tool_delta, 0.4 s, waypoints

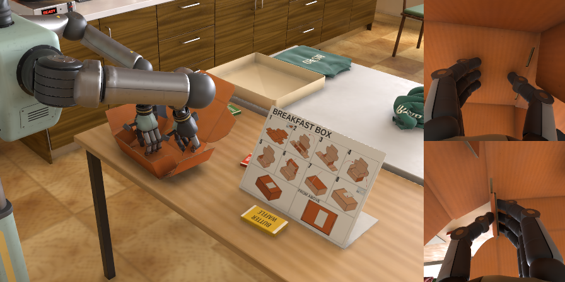R -72 940 1547, 18 95 24, -68 -6 73, 0, tips 0 -8 145, 23 9 147, 0 8 147, -23 6 146. L -246 990 1639, 0 100 0, -65 0 76, 45, tips 0 32 145, 23 -30 147, 0 -31 147, -23 -31 147. Base. Camera 1011, 0 51 86, 100 0 0

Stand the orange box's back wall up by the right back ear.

R532501513500500499500t500512494i500490495m500494497r500496499 L499502511497500499502t500500500i500494502m500498502r500497502 B500500500
